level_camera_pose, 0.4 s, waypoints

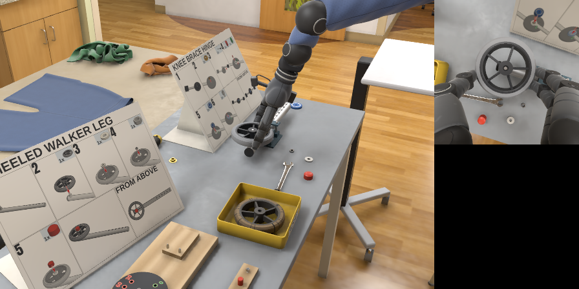R 131 667 1199, -32 95 4, 19 2 98, 111, tips 0 -71 177, 15 66 178, -15 59 178. Base. Camera 1585, 0 51 86, 100 -1 0
R533667550468595504519502598111t500500500i500500500m500500500 B500500500

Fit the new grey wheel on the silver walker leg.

R533670550468595505520502598097t500518501i500483500m500493500
